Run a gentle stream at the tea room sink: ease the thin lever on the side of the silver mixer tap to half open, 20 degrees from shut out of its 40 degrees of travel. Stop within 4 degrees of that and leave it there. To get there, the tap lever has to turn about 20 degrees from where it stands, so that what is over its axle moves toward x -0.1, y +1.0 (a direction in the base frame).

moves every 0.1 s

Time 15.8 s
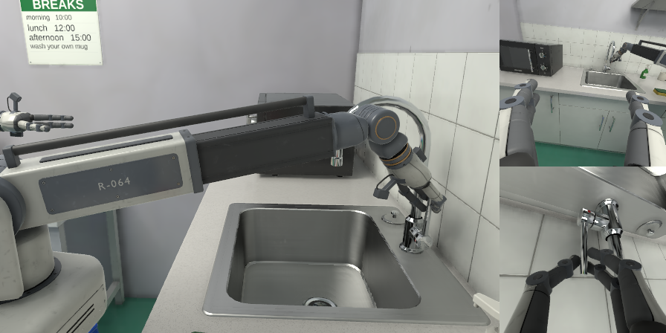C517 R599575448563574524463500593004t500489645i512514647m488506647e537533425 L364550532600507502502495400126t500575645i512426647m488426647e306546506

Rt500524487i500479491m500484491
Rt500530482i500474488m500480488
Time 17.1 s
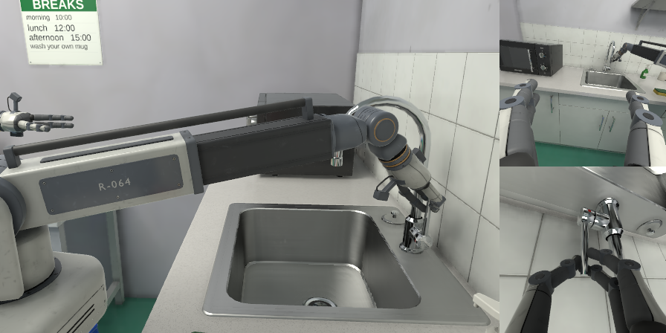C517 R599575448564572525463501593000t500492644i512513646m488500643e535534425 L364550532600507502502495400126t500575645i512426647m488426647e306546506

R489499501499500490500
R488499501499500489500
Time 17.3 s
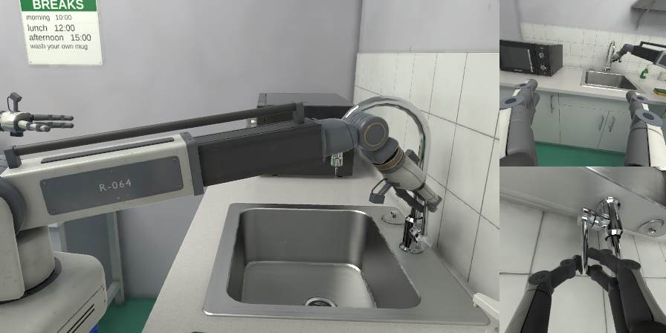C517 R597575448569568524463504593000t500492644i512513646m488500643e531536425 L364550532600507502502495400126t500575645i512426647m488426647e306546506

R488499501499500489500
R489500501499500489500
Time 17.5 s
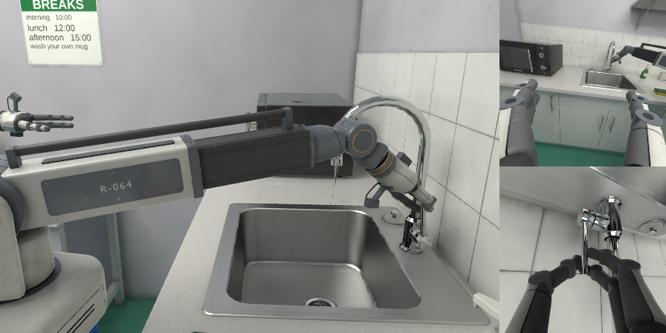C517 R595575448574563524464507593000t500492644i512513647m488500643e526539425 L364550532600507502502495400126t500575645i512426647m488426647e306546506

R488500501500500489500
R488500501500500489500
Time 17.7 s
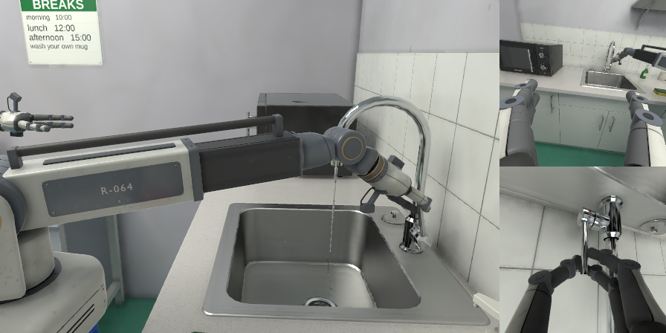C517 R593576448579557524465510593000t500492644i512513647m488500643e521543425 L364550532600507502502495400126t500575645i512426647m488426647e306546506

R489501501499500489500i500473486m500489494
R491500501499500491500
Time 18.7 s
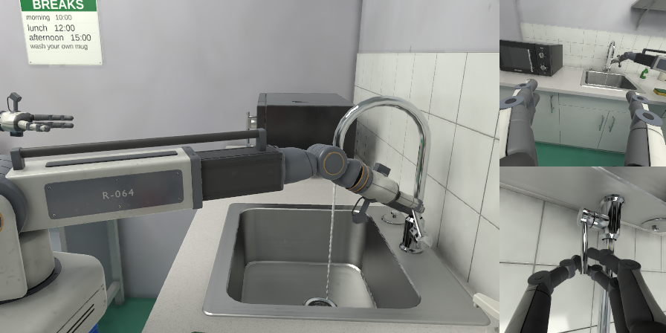C517 R591576448585546524466515593000t500491645i512514647m488500644e515549425 L364550532600507502502495400126t500575645i512426647m488426647e306546506

Rt500498500i500503500m500503500
Rt500498499i500504499m500504499
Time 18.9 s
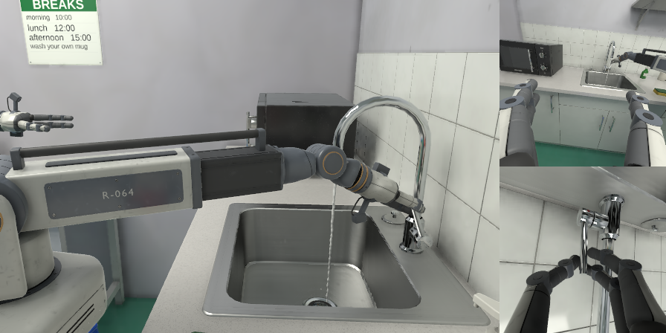C517 R590576449585546524466515593003t500489645i512515647m488502644e514549425 L364550532600507502502495400126t500575645i512426647m488426647e306546506

Rt500492499i500508500m500514501
Rt500481499i500516500m500527502
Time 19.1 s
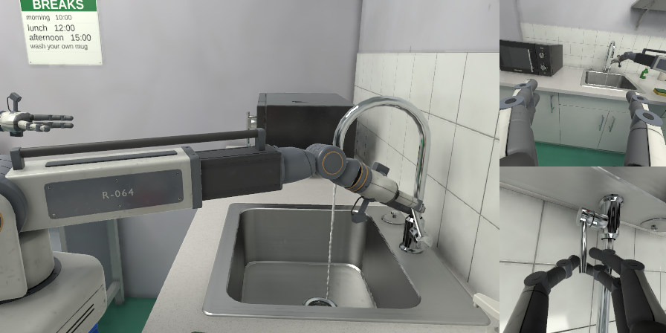C517 R590576449586546524466515593009t500486645i512518646m488506643e514549425 L364550532600507502502495400126t500575645i512426647m488426647e306546506

Rt500480500
Rt500488501i500508500m500515502
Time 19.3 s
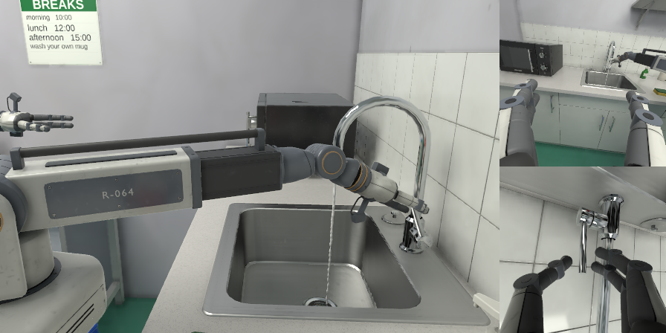C517 R590576449586546524466515593037t500472645i512529647m488524645e514549425 L364550532600507502502495400126t500575645i512426647m488426647e306546506

Ri500502500
Rm500503501
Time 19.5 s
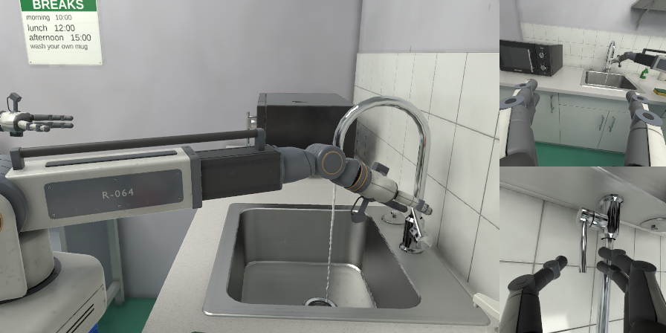C517 R590576449586546524466515593045t500468645i512531647m488529646e514549425 L364550532600507502502495400126t500575645i512426647m488426647e306546506

hold
hold
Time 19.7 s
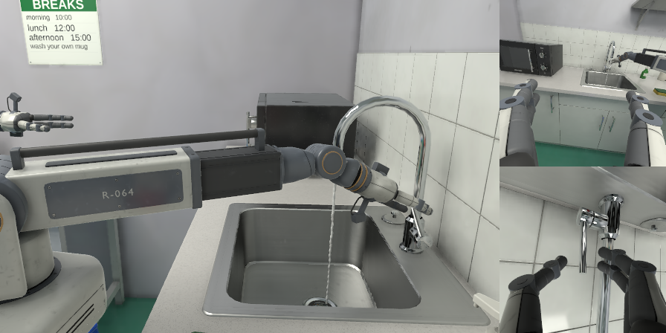C517 R590576449586546524466515593045t500468646i512531647m488530647e514549425 L364550532600507502502495400126t500575645i512426647m488426647e306546506

R499498499
R499497499
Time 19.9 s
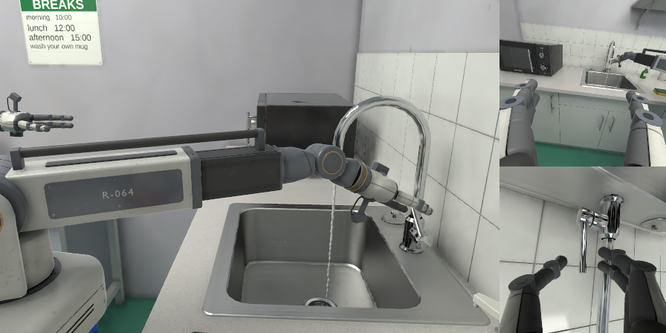C517 R590576449586546524466515593045t500468646i512531647m488530647e514548425 L364550532600507502502495400126t500575645i512426647m488426647e306546506

R498495499
R497493499
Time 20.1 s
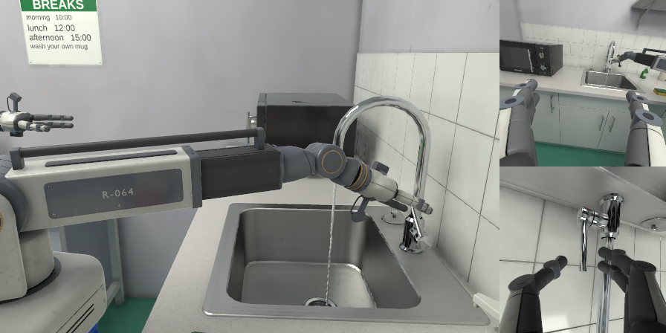C517 R590575448586546524466515593045t500468646i512531647m488530647e514548425 L364550532600507502502495400126t500575645i512426647m488426647e306546506

R496491499500500502500
R492486498500500504500
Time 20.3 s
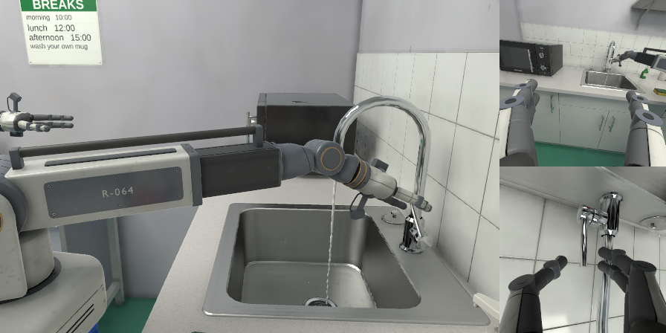C517 R589574448585547524466515593045t500468646i512531647m488530647e514546425 L364550532600507502502495400126t500575645i512426647m488426647e306546506

R487480496500500505500i500501500m500501500
R482476494500500506500t500491500i500509500m500509500
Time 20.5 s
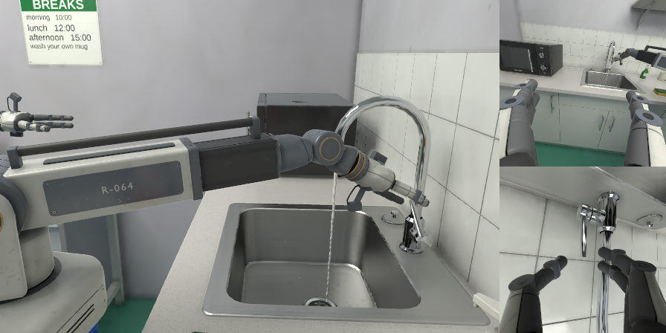C517 R587570448583550524466513593045t500468646i512531647m488530647e512541424 L364550532600507502502495400126t500575645i512426647m488426647e306546506

R478474492500500507500t500485500i500515500m500515500
R476476491501500508500
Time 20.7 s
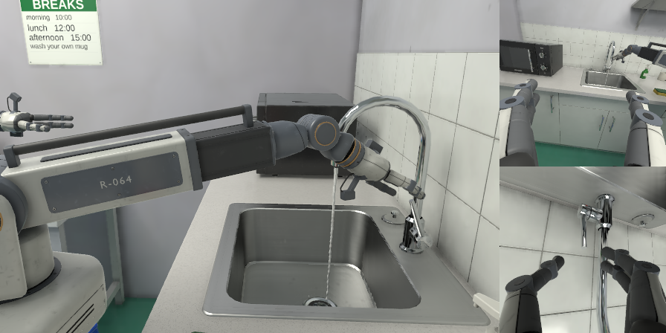C517 R582565446581554524465512593060t500460646i512538647m488538647e509535423 L364550532600507502502495400126t500575645i512426647m488426647e306546506

R475478490501500508500
R479483491500500506500
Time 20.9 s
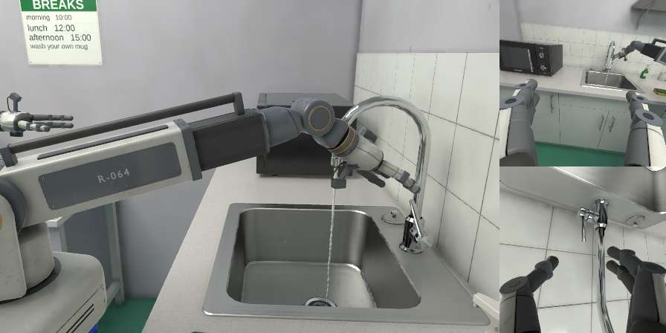C517 R577560444577559524464509593073t500454646i512545647m488544647e506529421 L364550532600507502502495400126t500575645i512426647m488426647e306546506

R485488493500500505500
R491493496
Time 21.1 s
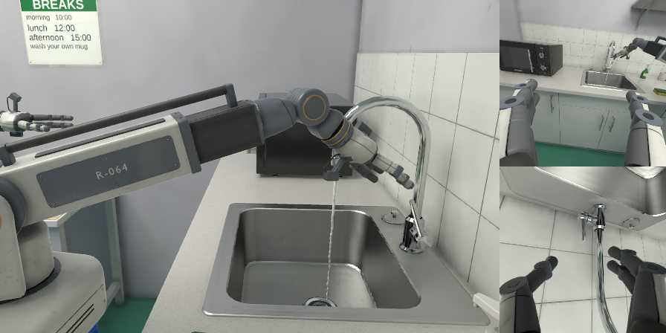C517 R573558443575562524464508593075t500453646i512545647m488545647e504526420 L364550532600507502502495400126t500575645i512426647m488426647e306546506

hold
hold
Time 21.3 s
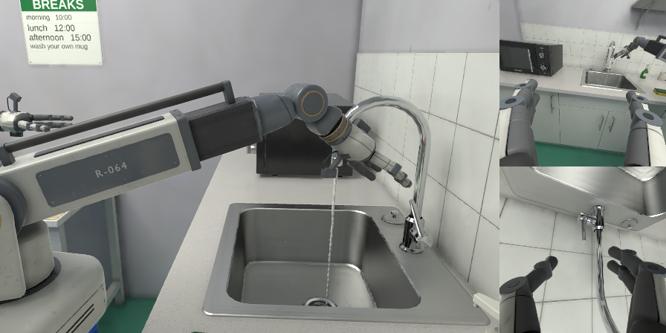C517 R572557442574562524464507593075t500453646i512545647m488545647e504525419 L364550532600507502502495400126t500575645i512426647m488426647e306546506

hold
hold
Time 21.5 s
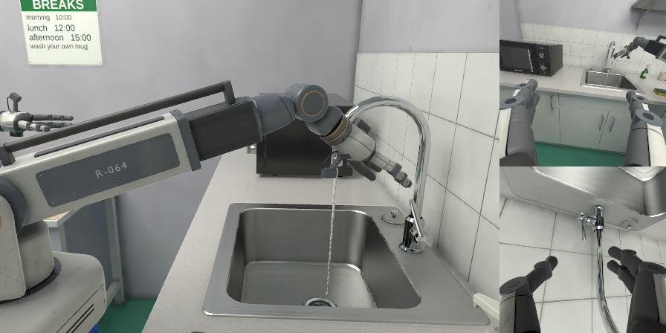C517 R572557442574562524464507593075t500453646i512545647m488545647e504525419 L364550532600507502502495400126t500575645i512426647m488426647e306546506

hold
hold
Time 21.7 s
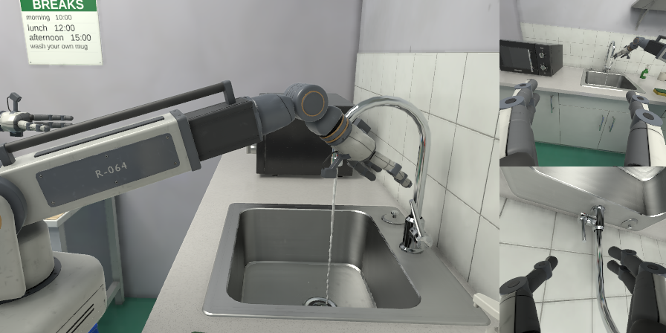C517 R572557442574562524464507593075t500453646i512545647m488545647e504525419 L364550532600507502502495400126t500575645i512426647m488426647e306546506

hold
hold
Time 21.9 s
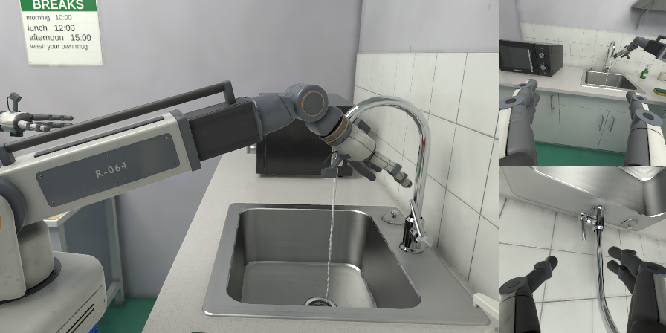C517 R572557442574562524464507593075t500453646i512545647m488545647e504526419 L364550532600507502502495400126t500575645i512426647m488426647e306546506

hold
hold
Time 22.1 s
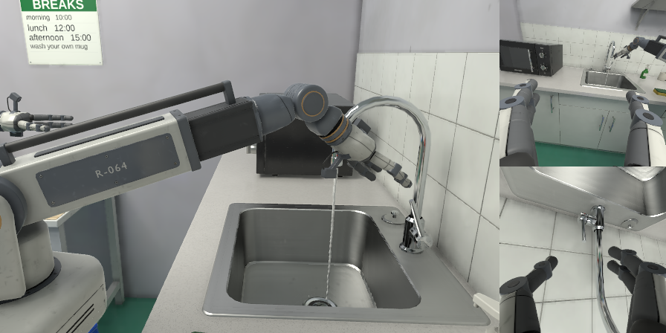C517 R572557442574562524464507593075t500453646i512545647m488545647e504526419 L364550532600507502502495400126t500575645i512426647m488426647e306546506

hold
hold
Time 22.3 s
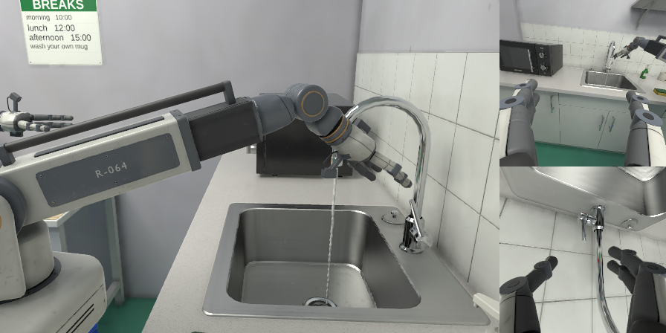C517 R572557442574562524464507593075t500453646i512545647m488545647e504526419 L364550532600507502502495400126t500575645i512426647m488426647e306546506

hold
hold
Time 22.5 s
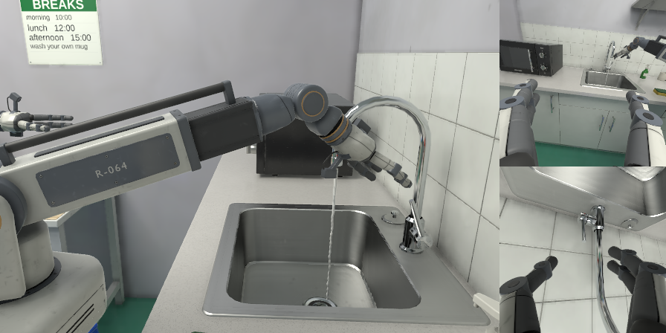C517 R572557442574562524464507593075t500453646i512545647m488545647e504526419 L364550532600507502502495400126t500575645i512426647m488426647e306546506

hold
hold
